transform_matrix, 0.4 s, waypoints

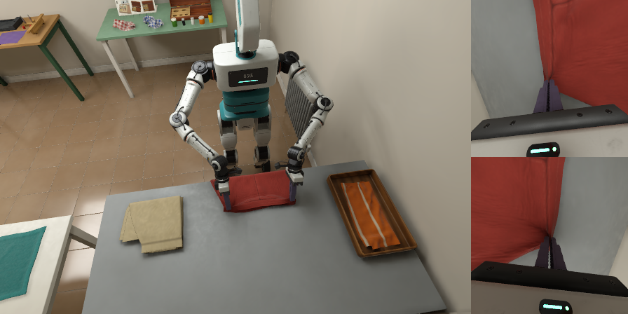R 674 -182 31, 47 5 -88, 88 -1 47, 5. L 672 153 30, 47 -5 -88, -88 -2 -47, 3. Base. Camera 1150 -156 1143, -58 3 -82, 12 99 -4
right matrix: -0.016 0.881 0.473 0.674 0.999 -0.009 0.052 -0.182 0.050 0.474 -0.879 0.031; gripper: 0.005
left matrix: -0.008 -0.883 0.469 0.672 -0.999 -0.017 -0.049 0.153 0.051 -0.469 -0.882 0.030; gripper: 0.003
base: 0.000 0.000 0.000

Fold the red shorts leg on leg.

right matrix: -0.016 0.880 0.475 0.674 0.999 -0.009 0.051 -0.183 0.049 0.476 -0.878 0.030
left matrix: -0.011 -0.882 0.470 0.671 -0.998 -0.019 -0.060 0.153 0.062 -0.470 -0.880 0.029; gripper: 0.000
